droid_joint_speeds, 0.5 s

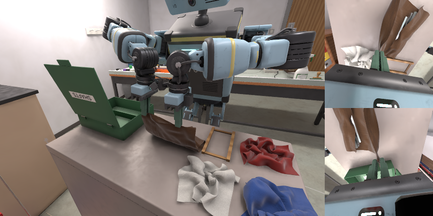R joints 136 18 -117 93 106 -75 -21, 516 -99 148, 2 -10 -99, 100 -2 2, 10. L joints 118 18 -95 87 92 -86 -23, 528 51 138, 2 0 -100, -100 4 -2, 2. Torso joints 418. Base. Camera 946 226 420, -78 -44 -44, -47 88 -5

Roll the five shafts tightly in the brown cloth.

[0.20, 0.14, 0.03, 0.68, -0.06, 0.15, 0.56, 0.96, 0.11, 0.20, -0.02, 0.71, -0.03, 0.04, 0.47, 1.00, 0.002, 0.000, 0.000, 0.000]
